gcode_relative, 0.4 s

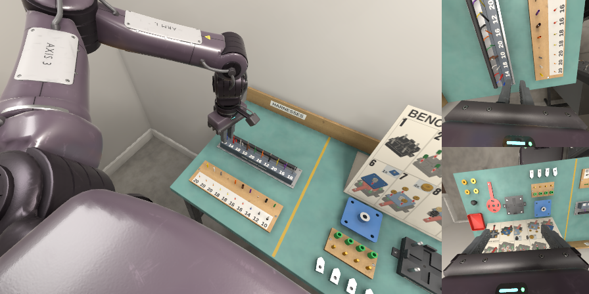R 482 -353 321, 0 0 -100, 0 100 0, 110. L 471 266 109, 0 0 -100, -97 25 0, 17. Base. Head 35 54. Camera 116 41 640, 47 33 -81, 57 -82 0

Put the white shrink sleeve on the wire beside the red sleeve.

T1 G91 G1 X-0.6 Y0.4 Z0.3
T2 G91 G1 X-69.7 Y-0.9 Z-40.3
